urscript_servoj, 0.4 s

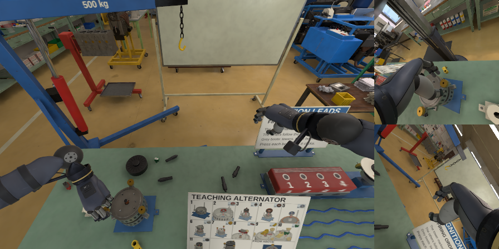R joints 71 86 -79 130 47 -37 29, 501 -300 1203, 40 -7 -92, 80 51 31, 39, tips 15 20 124, 24 74 126, 6 74 126, -10 40 66, -21 39 60. L joints 24 68 -46 113 99 -90 -108, 296 300 1011, 0 0 -100, 79 61 0, 40, tips 15 -19 125, 24 -74 125, 6 -74 125, -10 -40 66, -22 -39 59. Torso joints 890. Base. Camera 130 -3 1603, 70 -2 -72, -3 -100 0
servoj([1.2448, 1.5045, -1.3708, 2.2689, 0.8171, -0.6537, 0.5012]) # right
rq_move(151) # right
set_thumb([0.015, 0.020, 0.124]) # right
set_index([0.024, 0.074, 0.126]) # right
set_middle([0.006, 0.074, 0.126]) # right
set_ring([-0.010, 0.040, 0.066]) # right
set_little([-0.021, 0.039, 0.060]) # right
servoj([0.4159, 1.1860, -0.8103, 1.9651, 1.7229, -1.5776, -1.8803]) # left
rq_move(150) # left
set_thumb([0.015, -0.019, 0.125]) # left
set_index([0.024, -0.074, 0.125]) # left
set_middle([0.006, -0.074, 0.125]) # left
set_ring([-0.010, -0.040, 0.066]) # left
set_little([-0.022, -0.039, 0.059]) # left
set_torso([0.890])
set_base([0.000, 0.000, 0.0000])

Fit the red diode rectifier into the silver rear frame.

set_thumb([0.015, 0.019, 0.124]) # right
set_index([0.023, 0.074, 0.125]) # right
set_middle([0.006, 0.074, 0.125]) # right
servoj([0.4154, 1.1877, -0.8096, 1.9620, 1.7249, -1.5788, -1.8846]) # left
set_thumb([0.016, -0.019, 0.125]) # left
set_index([0.024, -0.075, 0.125]) # left
set_middle([0.006, -0.074, 0.126]) # left
set_little([-0.021, -0.039, 0.059]) # left
set_base([0.000, 0.000, 0.0005])
